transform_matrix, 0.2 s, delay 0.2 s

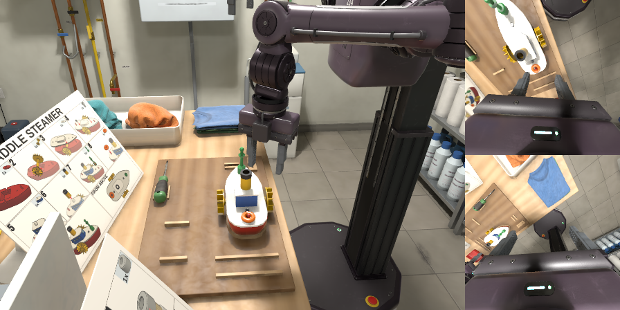R 395 -151 437, 0 0 -100, -53 -85 0, 110. L 386 346 207, 1 0 -100, -86 51 -1, 52. Base. Camera 498 950 615, -6 -84 -53, -100 7 0
right matrix: 0.849 -0.529 -0.003 0.395 -0.529 -0.849 0.001 -0.151 -0.003 0.001 -1.000 0.437; gripper: 0.110
left matrix: -0.512 -0.859 0.007 0.386 -0.859 0.512 0.000 0.346 -0.003 -0.006 -1.000 0.207; gripper: 0.052
base: 0.000 0.000 0.000

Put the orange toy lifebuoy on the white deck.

right matrix: 0.849 -0.529 -0.003 0.396 -0.529 -0.849 0.000 -0.151 -0.002 0.001 -1.000 0.437
left matrix: -0.511 -0.859 -0.001 0.381 -0.859 0.511 0.000 0.345 0.001 0.001 -1.000 0.212
